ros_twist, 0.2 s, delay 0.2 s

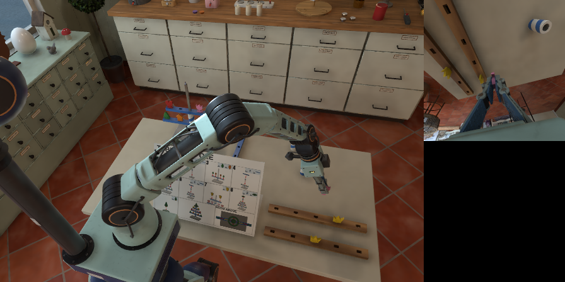R 401 -545 128, 1 -41 -91, 100 0 0, 7. Base. Camera -293 -397 1065, 64 25 -72, 29 -95 -8

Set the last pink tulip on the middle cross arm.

twist: {linear: {x: 0.073, y: 0.227, z: 0.050}, angular: {x: 0.00, y: 0.00, z: 0.00}}
gripper: {position: 0.000}
cmd_vel: {linear: {x: 0.000, y: 0.000}, angular: {z: 0.00}}
